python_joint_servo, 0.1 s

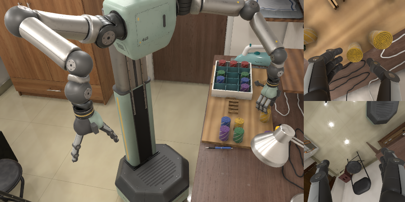R joints -11 119 2 106 -72 24 23, 420 -524 1187, 0 0 -100, 0 100 0, 126, tips 0 -75 145, 23 74 147, 0 74 147, -23 74 147. L joints 77 52 -111 73 -58 1 19, 537 426 877, 0 0 -100, 8 100 0, 60, tips 0 40 145, 23 -38 147, 0 -38 146, -23 -38 147. Torso joints 885. Base. Camera 1081 -757 1880, -63 47 -61, 64 76 -7
right.servo_j([-0.197, 2.069, 0.043, 1.845, -1.259, 0.421, 0.402])
right.gripper.move(0.126)
right.move_thumb(0.000, -0.075, 0.145)
right.move_index(0.023, 0.074, 0.147)
right.move_middle(0.000, 0.074, 0.147)
right.move_ring(-0.023, 0.074, 0.147)
left.servo_j([1.351, 0.901, -1.939, 1.281, -1.007, 0.016, 0.334])
left.gripper.move(0.060)
left.move_thumb(0.000, 0.040, 0.145)
left.move_index(0.023, -0.038, 0.147)
left.move_middle(0.000, -0.038, 0.146)
left.move_ring(-0.023, -0.038, 0.147)
torso.move(0.885)
base.move(0.000, 0.000, 0.000)

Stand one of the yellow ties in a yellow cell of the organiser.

left.servo_j([1.319, 0.886, -1.940, 1.257, -0.977, 0.006, 0.336])
